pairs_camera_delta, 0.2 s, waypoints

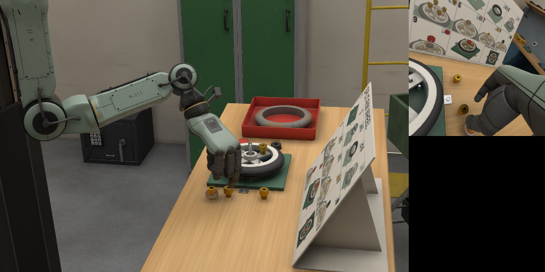R 48 103 1600, 4 91 41, 62 30 -73, 18, tips 20 30 149, 20 83 150, 8 52 90, -13 48 80. Camera 804, -5 -91 -41

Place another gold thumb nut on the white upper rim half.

position x=+6 y=+8 z=+8 rotation rx=-0.2 ry=+0.1 rz=+0.0 grip=-1 thumb thumb_x=+0 thumb_y=+0 thumb_z=+0 index index_x=+0 index_y=+0 index_z=+0 middle middle_x=+0 middle_y=+0 middle_z=+0 ring ring_x=+0 ring_y=+0 ring_z=+0
